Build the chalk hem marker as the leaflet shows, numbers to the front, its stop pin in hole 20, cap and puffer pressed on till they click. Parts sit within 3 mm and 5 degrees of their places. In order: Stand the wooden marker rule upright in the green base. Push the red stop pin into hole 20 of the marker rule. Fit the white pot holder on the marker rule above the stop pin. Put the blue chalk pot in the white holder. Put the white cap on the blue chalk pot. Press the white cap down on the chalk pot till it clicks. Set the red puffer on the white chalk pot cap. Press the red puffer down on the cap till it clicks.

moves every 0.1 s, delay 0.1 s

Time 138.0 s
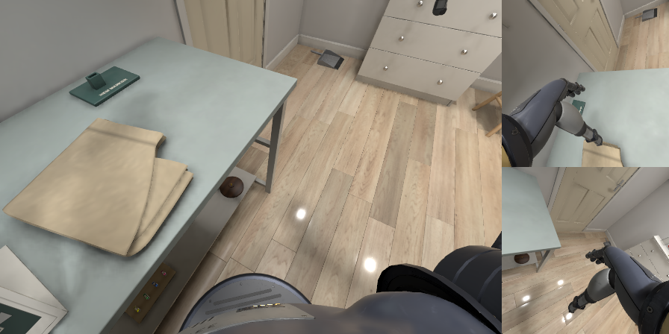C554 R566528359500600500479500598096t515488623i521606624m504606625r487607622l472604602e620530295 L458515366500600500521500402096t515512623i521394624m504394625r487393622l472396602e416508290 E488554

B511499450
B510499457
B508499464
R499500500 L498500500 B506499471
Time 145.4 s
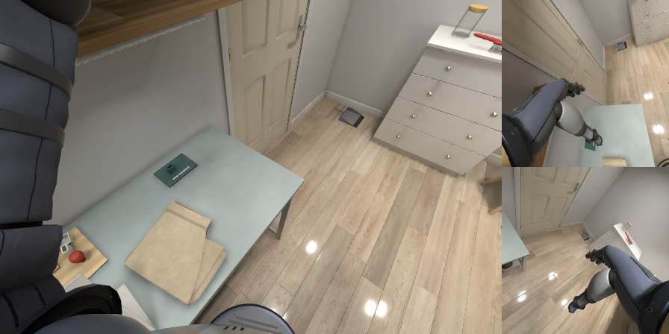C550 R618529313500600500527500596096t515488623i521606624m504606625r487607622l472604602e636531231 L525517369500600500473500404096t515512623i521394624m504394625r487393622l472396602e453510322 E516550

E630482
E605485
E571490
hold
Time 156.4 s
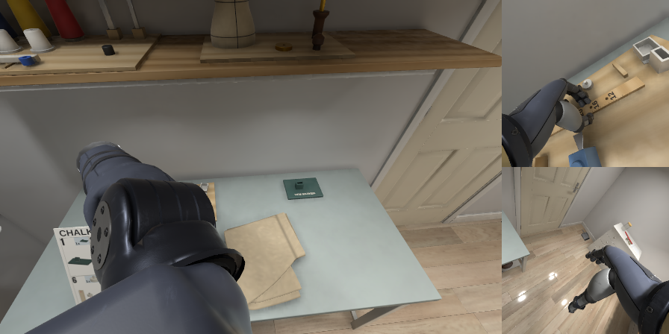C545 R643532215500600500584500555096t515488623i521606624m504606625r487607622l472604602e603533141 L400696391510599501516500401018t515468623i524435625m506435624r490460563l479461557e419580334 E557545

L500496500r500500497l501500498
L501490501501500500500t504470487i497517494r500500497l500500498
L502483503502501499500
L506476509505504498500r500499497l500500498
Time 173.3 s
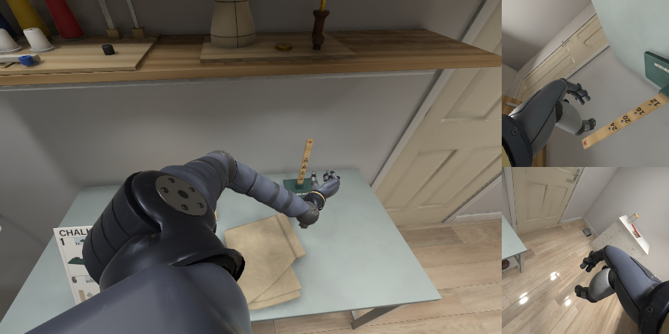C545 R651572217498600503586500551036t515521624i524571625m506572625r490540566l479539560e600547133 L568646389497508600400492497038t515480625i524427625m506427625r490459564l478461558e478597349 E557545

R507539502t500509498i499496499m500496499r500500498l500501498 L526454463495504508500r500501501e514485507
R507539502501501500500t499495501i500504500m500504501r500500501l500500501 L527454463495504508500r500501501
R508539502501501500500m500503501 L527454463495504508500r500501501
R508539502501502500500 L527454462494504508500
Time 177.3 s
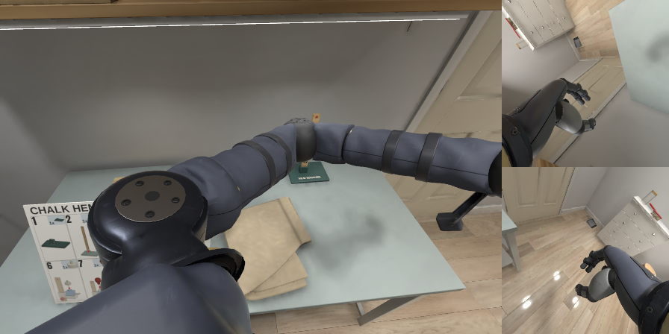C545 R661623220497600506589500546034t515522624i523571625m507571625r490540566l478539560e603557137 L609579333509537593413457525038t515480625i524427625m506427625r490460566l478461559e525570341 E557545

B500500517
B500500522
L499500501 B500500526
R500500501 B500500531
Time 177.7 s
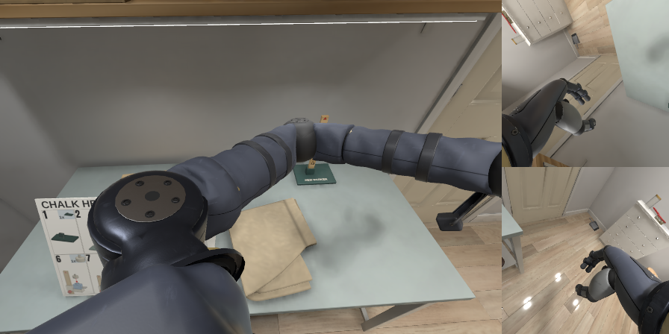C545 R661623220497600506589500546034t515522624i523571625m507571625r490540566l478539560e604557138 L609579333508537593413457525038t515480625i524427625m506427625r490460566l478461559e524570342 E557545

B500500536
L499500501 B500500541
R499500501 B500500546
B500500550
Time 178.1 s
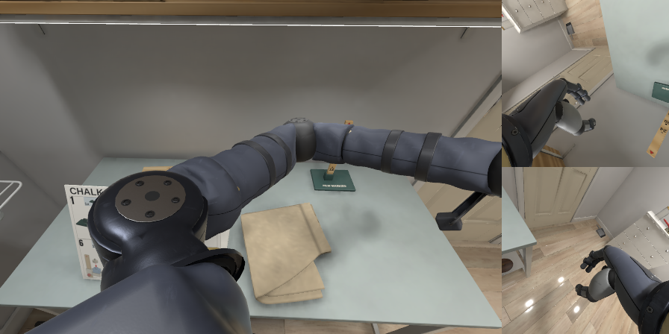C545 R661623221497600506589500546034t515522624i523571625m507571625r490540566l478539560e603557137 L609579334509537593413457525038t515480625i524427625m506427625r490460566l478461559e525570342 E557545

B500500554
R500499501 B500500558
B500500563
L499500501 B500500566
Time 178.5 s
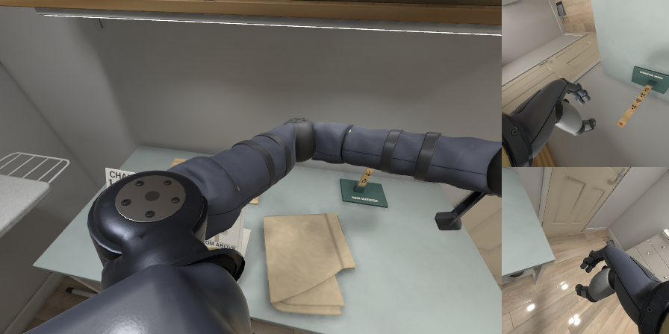C545 R661623221497600506589500546034t515522624i523571625m507571625r490540566l478539560e603557137 L609579334509537593413457525038t515480625i524427625m506427625r490460566l478461559e525570342 E557545

B500500569
B500500572
B500500575
B500500578
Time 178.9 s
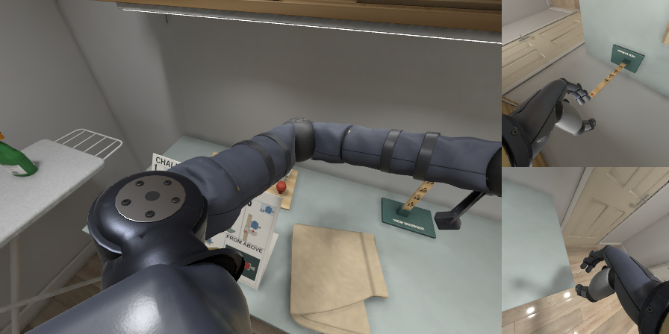C545 R661623221497600506589500546034t515522624i523571625m507571625r490540566l478539560e603557137 L608579334509537593413457525038t515480625i524427625m506427625r490460566l478461559e525570342 E557545

R499500501 B500500580
B500500582
B500500584
B500500585
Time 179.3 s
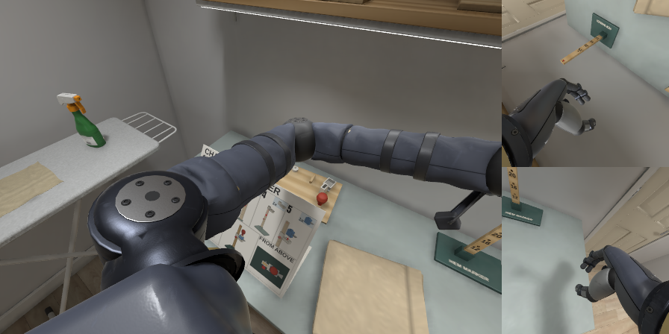C545 R661623221497600506589500546034t515522624i523571625m507571625r490540566l478539560e603557137 L608579334509537593413457525038t515480625i524427625m506427625r490460566l478461559e525570342 E557545

B500500586
L499500500 B500500587
B500500588
B500500588
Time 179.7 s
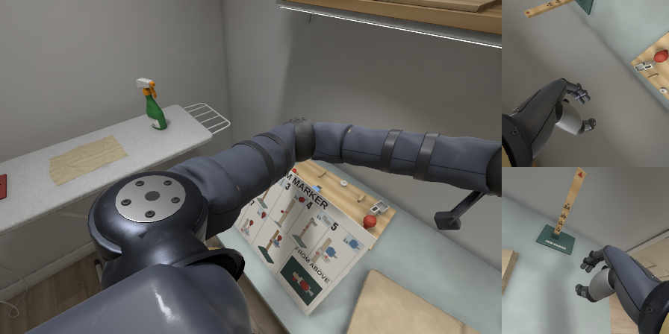C545 R661623221497600506589500546034t515522624i523571625m507571625r490540566l478539560e603557137 L608579334509537593413457525038t515480625i524427625m506427625r490460566l478461559e525570342 E557545

B500500587
B500500587
B500500586
B500500585
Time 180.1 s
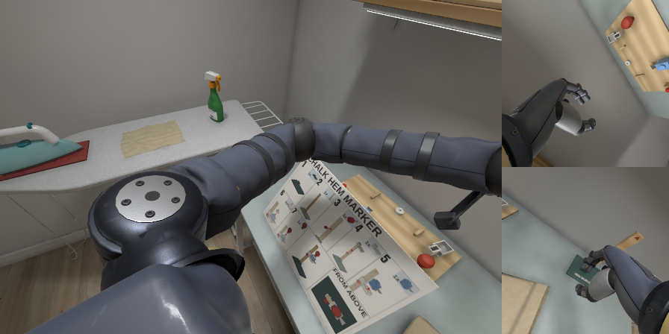C545 R661623221497600506589500546034t515522624i523571625m507571625r490540566l478539560e603557137 L608579334509537593413457525038t515480625i524427625m506427625r490460566l478461559e525570342 E557545

B500500583
B500500581
B500500579
B500500577
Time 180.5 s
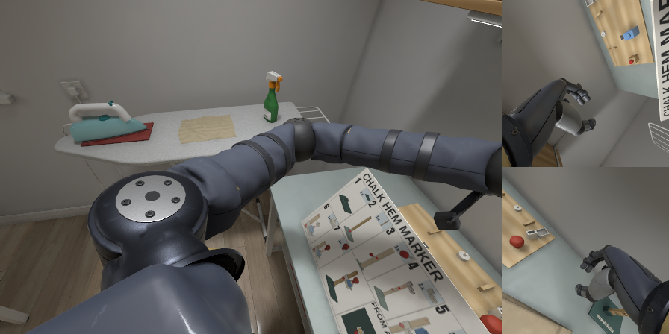C545 R661623221497600506589500546034t515522624i523571625m507571625r490540566l478539560e603557137 L608579334509537593413457525038t515480625i524427625m506427625r490460566l478461559e525570342 E557545

B500500574
B500500571
B500500567
R500500499 B500500564
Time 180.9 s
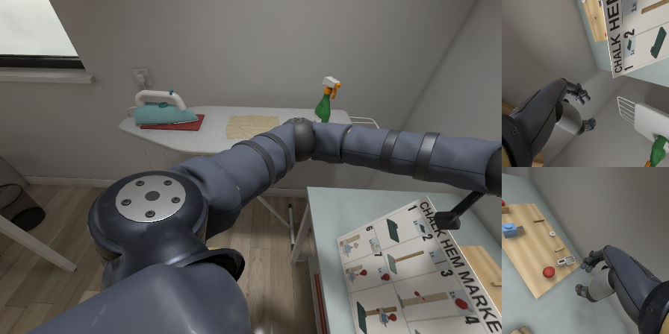C545 R661623221497600506589500546034t515522624i523571625m507571625r490540566l478539560e603557137 L608579334509537593413457525038t515480625i524427625m506427625r490460566l478461559e525570342 E557545

L500499499 B500500560
B500500556
B500500552
B500500548
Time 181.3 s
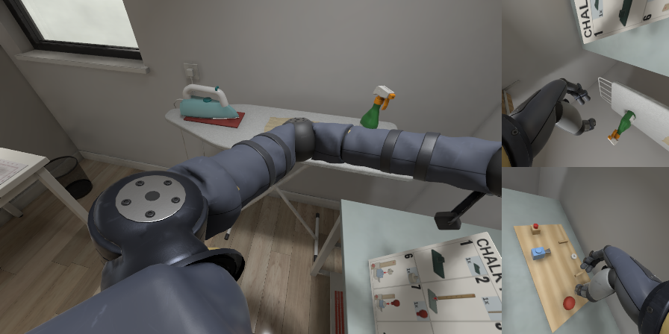C545 R661623221497600506589500546034t515522624i523571625m507571625r490540566l478539560e603557137 L608579334509537593413457525038t515480625i524427625m506427625r490460566l478461559e525570342 E557545

L500500499 B500500543
R500499499 B500500538
B500500534
B500500529
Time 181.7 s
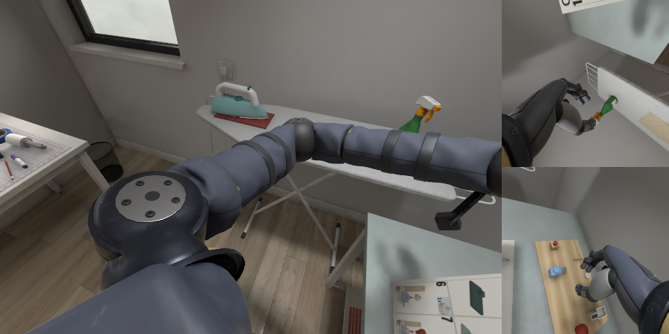C545 R661623221497600506589500546034t515522624i523571625m507571625r490540566l478539560e603557137 L609579334509537593413457525038t515480625i524427625m506427625r490460566l478461559e525570342 E557545

R499500499 B500500524
B500500518
L501500499 B500500513
R500500499 B500500508
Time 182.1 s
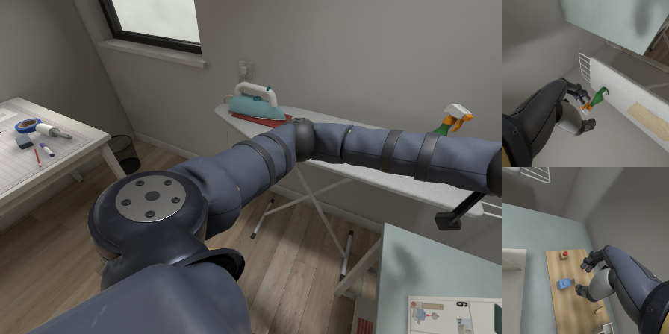C545 R661622221497600506589500546034t515522624i523571625m507571625r490540566l478539560e603557137 L609579334509537593413457525038t515480625i524427625m506427625r490460566l478461559e525570342 E557545

hold
R500500499
hold
hold
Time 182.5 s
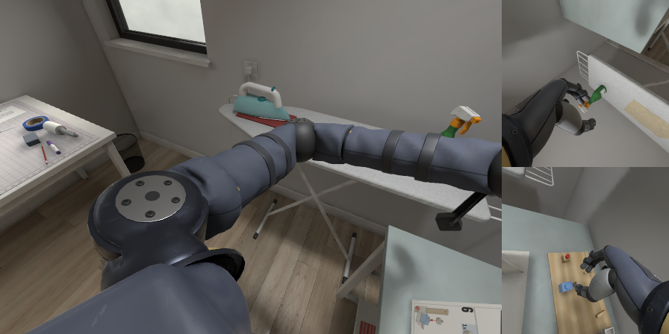C545 R661623220497600506589500546034t515522624i523571625m507571625r490540566l478539560e603557137 L609579333509537593413457525038t515480625i524427625m506427625r490460566l478461559e525570342 E557545

hold
E494500
E478499
E453498
E425496
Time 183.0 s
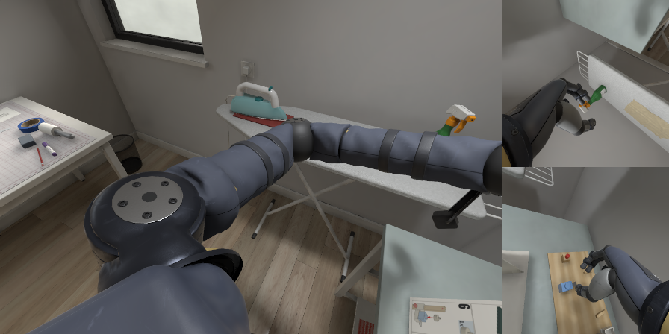C545 R661623225497600506588500548034t515522624i523571625m507571625r490540566l478539560e605557139 L606579336506537593413457523038t515480625i524427625m506427625r490460566l478461559e522570342 E556545

E398495
E374494
E355493
E340492
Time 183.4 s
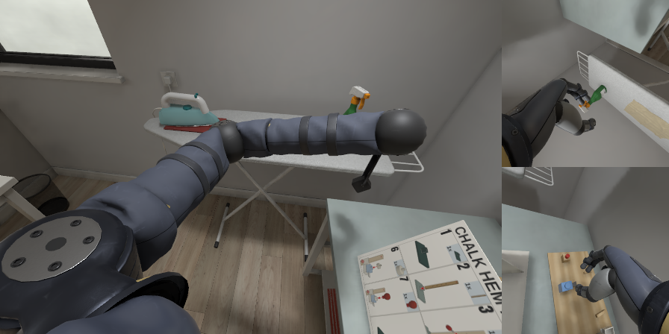C543 R651623285495600504563500578034t515522624i523571625m507571625r490540566l478539560e631558185 L558579368471537588411457488038t515480625i524427625m506427625r490460566l478461559e478570342 E534544

E330492
E326492
E328492
E336492
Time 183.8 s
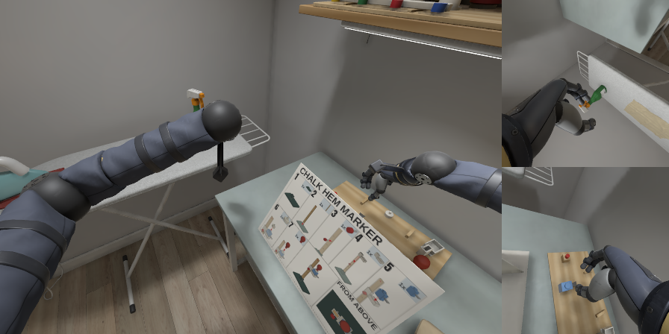C542 R578624369493600500497500600034t515522624i523571625m507571625r490540566l478539560e628558280 L453580371420537548440457433038t515480625i524427625m506427625r490460566l478461559e410571299 E493542

E349493
E368494
E391495
E418496
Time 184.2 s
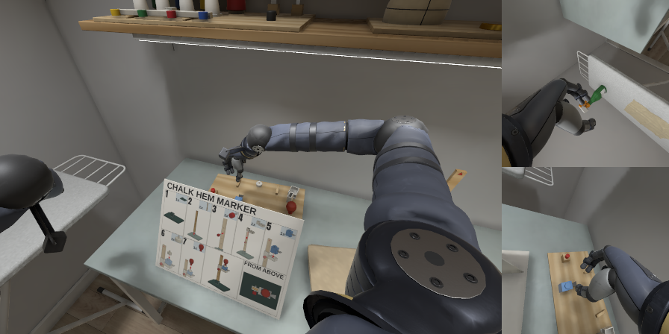C540 R473624386495600496435500576034t515522624i523571625m507571625r490540566l478539560e568559348 L375581310408537487495457410038t515480625i524427625m506427625r490460566l478461559e386572227 E454540

E448497
hold
hold
hold
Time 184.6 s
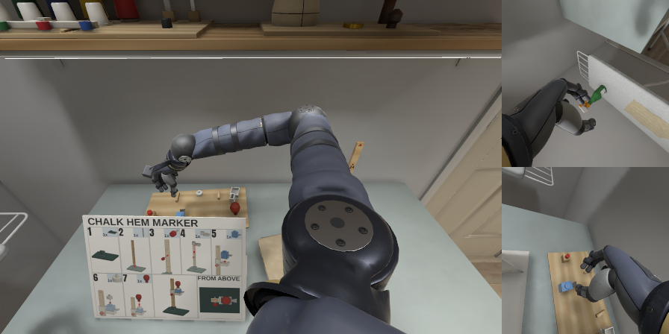C539 R430625372496600494416500555034t515522624i523571625m507571625r490540566l478539560e531559362 L357581271415537462521457412038t515480625i524427625m506427625r490460566l478461559e391572194 E438539

hold
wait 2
R499501500
R494505501
R487510503
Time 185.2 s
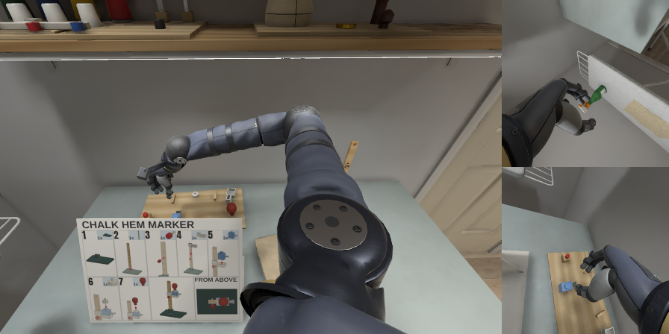C539 R427625371496600494416500554034t515522624i523571625m507571625r490540566l478539560e529559363 L356581269416537461522457412038t515480625i524427625m506427625r490460566l478461559e391572193 E437539

R476519507500501500500
R466527510501501499500
R459534511502502498500
R456536511502502498500
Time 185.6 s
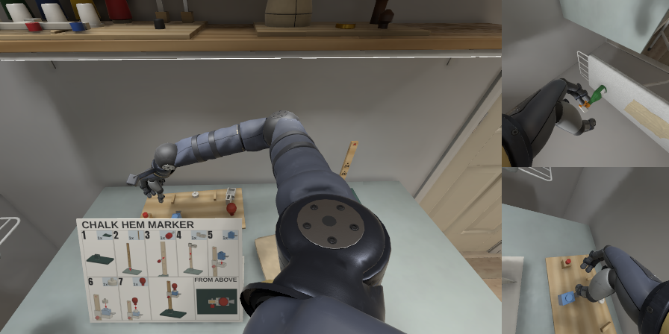C539 R416634374497600495416501554034t515522624i523571625m507571625r490540566l478539560e518563363 L356581269416537461522457412038t515480625i524427625m506427625r490460566l478461559e391572193 E437539

R459535510503502498500
R466533508504503498500
R477528505
R487523503502502500500
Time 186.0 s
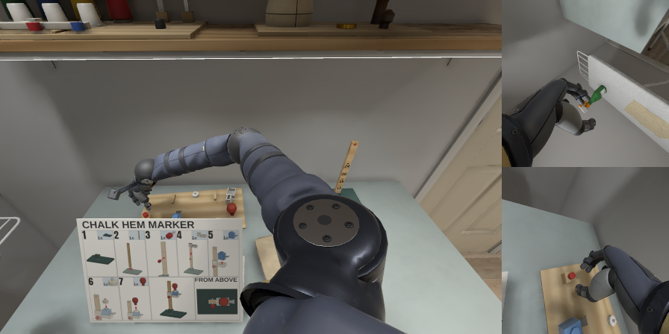C539 R400649378501600498418502557034t515522624i523571625m506571625r490540566l478539560e497571358 L356581269416537461522457412038t515480625i524427625m506427625r490460566l478461559e392572193 E437539

R495516502
R499509501
R501504500501500501500
hold
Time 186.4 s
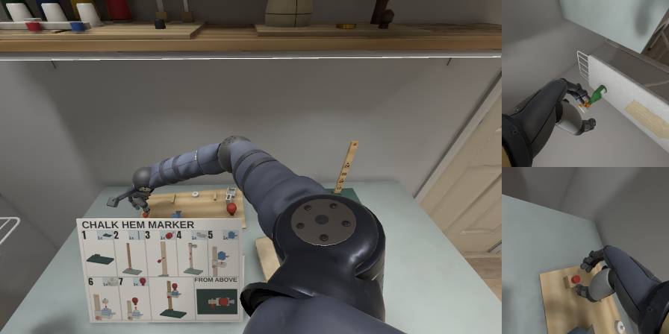C539 R398655379500600500419501559034t515522624i523571625m506571625r490540566l478539560e491575355 L356581269416537461522457412038t515480625i524427625m506427625r490460566l478461559e391572193 E437539

R500500500
hold
R500500500
R500504500
R500508499
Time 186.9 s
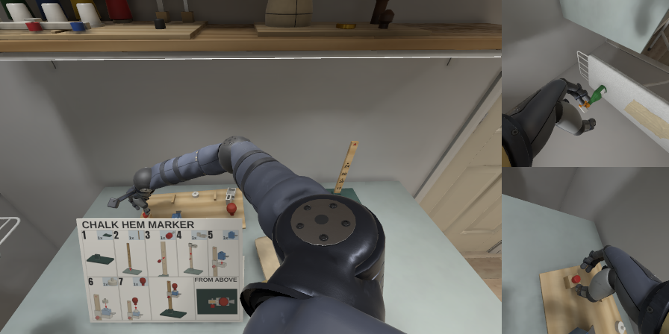C539 R398656379500600500419500559034t515522624i523571625m506571625r490540566l478539560e491575355 L356581269416537461522457412038t515480625i524427625m506427625r490460566l478461559e392572193 E437539

R500511499
R500512500
R500510500
R500506500
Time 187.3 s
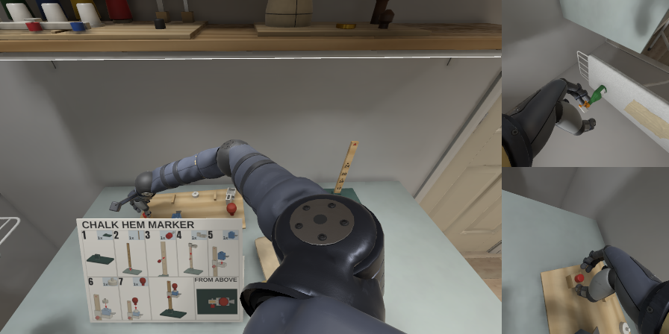C539 R398660379500600500419500558034t515522624i523571625m506571625r490540566l478539560e490578354 L356581269416537461522457412038t515480625i524427625m506427625r490460566l478461559e391572193 E437539

hold
hold
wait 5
Rt500505500i500496500m500495500
hold
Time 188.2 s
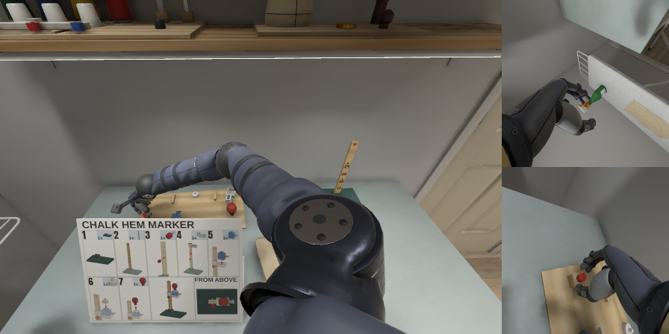C539 R398661379500600500419500559034t515522624i523571625m506571625r490540566l478539560e490579353 L356581269416537461522457412038t515480625i524427625m506427625r490460566l478461559e391572193 E437539

Rt500505500m500495500
Rt500504500i500497500m500495500
Rt500504500i500497500m500495500
R500500499t500504500i500497500m500494500
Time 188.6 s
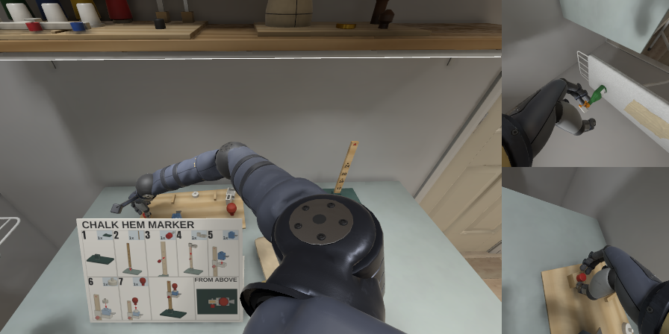C539 R398661379500600500419500559023t515528624i523567625m506565626r490540566l478539560e490578353 L356581269416537461522457412038t515480625i524427625m506427625r490460566l478461559e391572193 E437539

Rt500504500i500496500m500494500
Rt500504500
Rt500499500i500496500
Ri500496500m500499499
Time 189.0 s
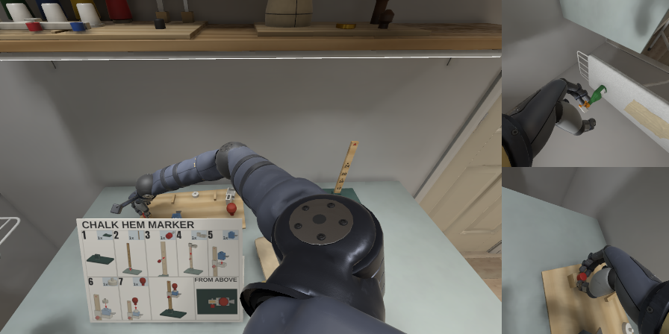C539 R398661378500600500419500559014t515532625i523562625m507559626r490540566l478539560e490579353 L356581269416537461522457412038t515480625i524427625m506427625r490460566l478461559e391572193 E437539

Ri500496500
Rt500501500
Rt501511497i500498499m499495498r500500499l501500499
Rt502520494i499494498m499491497r500500497l501500497
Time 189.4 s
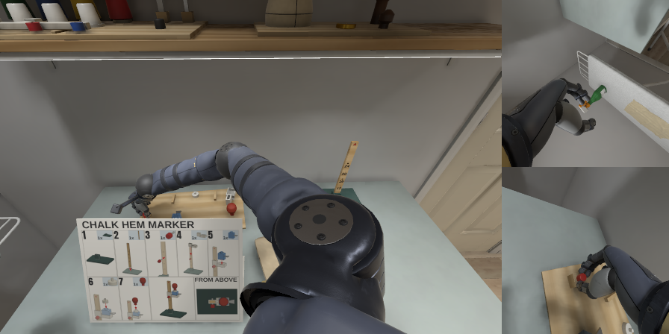C539 R398661378500600500419500559013t515530625i523558625m507558625r490540566l478539560e490579353 L356581269416537461522457412038t515480625i524427625m506427625r490460566l478461559e391572193 E437539

Rt502521493i499493497m499490496
Ri498491497r500500497l501500497
R500499500r500500497l501500498
R500498500m500490496l500500498
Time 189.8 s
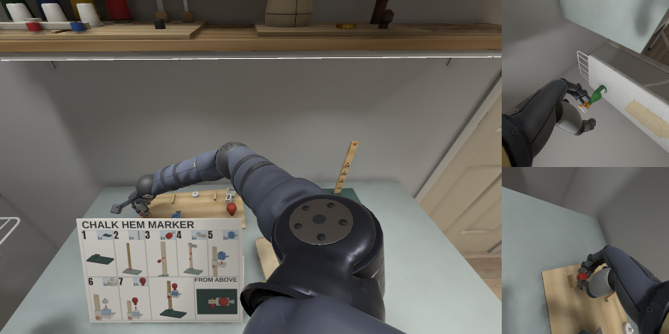C539 R398661378500600500419500559009t515534624i524559625m506556625r490540563l479539557e490579353 L356581269416537461522457412038t515480625i524427625m506427625r490460566l478461559e391572193 E437539

R500496500r500500497l500500498
R500494500
R500491500m500491495r500501497l500501498
R500488500
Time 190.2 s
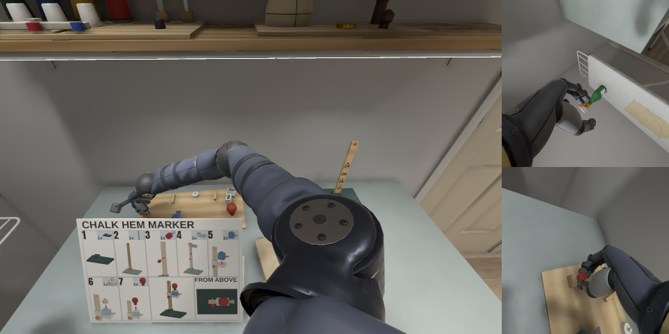C539 R398660378500600500419500558009t515534624i523559625m506556626r490540560l479539554e490578354 L356581269416537461522457412038t515480625i524427625m506427625r490460566l478461559e391572193 E437539

R500486500
R500486499t501518494m499490495r499501498l500501498
R500485499
R500485500
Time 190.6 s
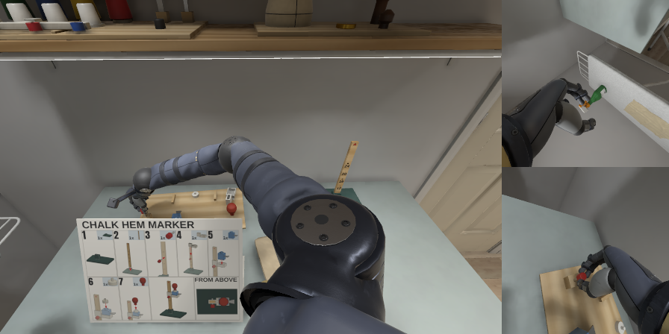C539 R398655378500600500419500559009t515533624i523559625m506556625r490541557l479541552e492575355 L356581269416537461522457412038t515480625i524427625m506427625r490460566l478461559e391572193 E437539

R501487501r500502499l500501499
R502490501499501501500
R507492504497502505500
R513493507494504511500
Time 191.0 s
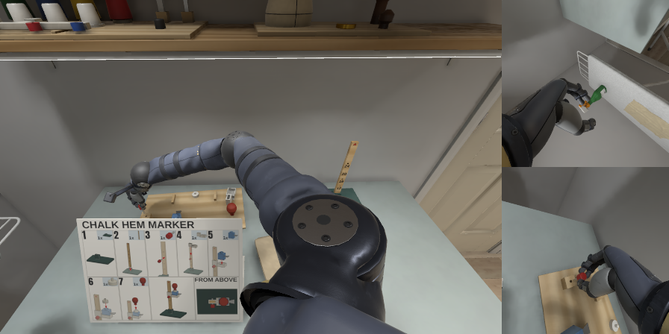C539 R398649379499600500419500559009t515534624i523559625m506556625r490543556l478542551e493573356 L356581269416537461522457412038t515480625i524427625m506427625r490460566l478461559e392572193 E437539

R520494510491507515500t501519493i498490496
R525495512489509519500t500518494i499491496
R529497513488511520500
R530498513486512520500t501519493i499490496
